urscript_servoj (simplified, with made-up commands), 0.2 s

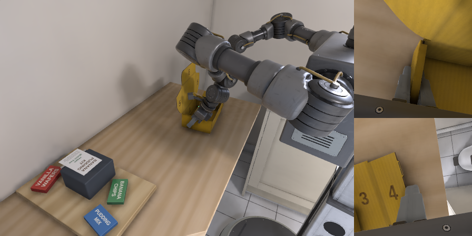R joints 99 37 -118 96 -54 -2 -44, 591 -267 945, 22 13 -97, 22 -97 -8, 0. L joints 102 -4 -128 109 -69 -25 39, 522 84 930, 49 15 -86, 28 -96 0, 9. Torso joints 790. Base. Camera 49 785 1517, 52 -66 -55, -77 -63 3
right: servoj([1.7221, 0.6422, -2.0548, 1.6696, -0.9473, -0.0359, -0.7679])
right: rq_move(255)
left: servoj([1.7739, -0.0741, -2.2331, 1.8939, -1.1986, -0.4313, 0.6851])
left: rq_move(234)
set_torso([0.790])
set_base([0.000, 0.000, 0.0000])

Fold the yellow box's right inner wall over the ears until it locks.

right: servoj([1.7470, 0.6874, -2.0086, 1.6746, -0.9242, 0.0812, -0.8183])
left: servoj([1.7576, -0.0919, -2.2550, 1.8897, -1.2060, -0.4751, 0.7061])
left: rq_move(255)
set_base([0.000, 0.000, 0.0002])
